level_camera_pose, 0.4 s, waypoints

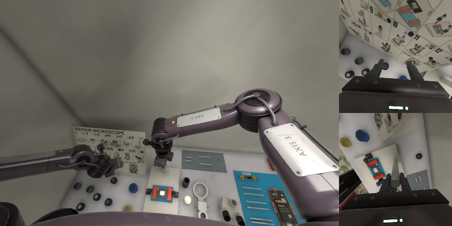R -28 647 242, -1 100 0, 33 0 95, 25. L -293 682 232, -12 94 32, 94 0 34, 66. Base. Head 5 48. Camera 835, 0 74 67, 100 0 0
R493662311499600500533500595025 L427670308488594532594500534066 B500500500 E500500

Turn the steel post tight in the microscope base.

R493662311500600501595500531020
